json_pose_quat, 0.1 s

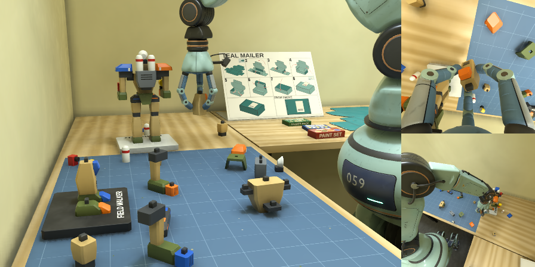R 267 -409 918, -3 -2 -100, 55 83 -3, 32, tips 0 -23 146, 20 12 146, -22 12 146. Base. Camera 776 585 1099, -45 -86 -23, -89 46 0
{"arm": {"position": [0.267, -0.409, 0.918], "rotation": [0.009, -0.287, -0.958, 0.014], "gripper": 0.032, "thumb": [0.000, -0.023, 0.146], "index": [0.020, 0.012, 0.146], "middle": [-0.022, 0.012, 0.146]}, "base": [0.000, 0.000, 0.000]}

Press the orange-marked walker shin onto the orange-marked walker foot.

{"arm": {"position": [0.299, -0.361, 0.929], "rotation": [0.013, -0.325, -0.946, 0.009], "gripper": 0.017, "thumb": [0.000, -0.010, 0.141], "index": [0.004, 0.001, 0.138], "middle": [-0.006, 0.004, 0.138]}}
